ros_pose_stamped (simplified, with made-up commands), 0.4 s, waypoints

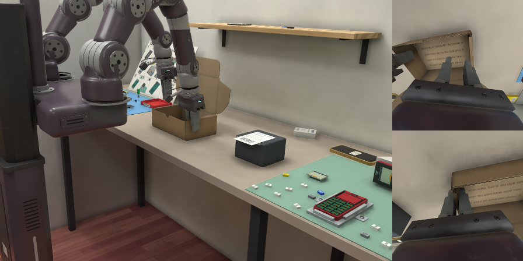R 444 -110 899, 15 1 -99, 2 100 1, 13. L 460 75 973, 5 -10 -99, 38 92 -8, 30. Base. Camera -415 -1129 1306, 62 72 -30, 77 -64 2
right_pose: {position: {x: 0.4437, y: -0.1100, z: 0.8994}, orientation: {x: 0.012, y: 0.997, z: 0.004, w: 0.076}}
right_gripper: {position: 0.0133}
left_pose: {position: {x: 0.4602, y: 0.0752, z: 0.9734}, orientation: {x: 0.192, y: 0.980, z: -0.045, w: 0.032}}
left_gripper: {position: 0.0302}
base: {forward: 0.0000, left: 0.0000, turn_left: 0.000}

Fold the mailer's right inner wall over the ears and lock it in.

right_pose: {position: {x: 0.4442, y: -0.1103, z: 0.8988}, orientation: {x: 0.011, y: 0.997, z: 0.002, w: 0.075}}
right_gripper: {position: 0.0102}
left_pose: {position: {x: 0.4778, y: 0.0004, z: 0.9729}, orientation: {x: 0.441, y: 0.887, z: -0.113, w: 0.071}}
left_gripper: {position: 0.0242}
base: {forward: -0.0001, left: -0.0001, turn_left: 0.000}
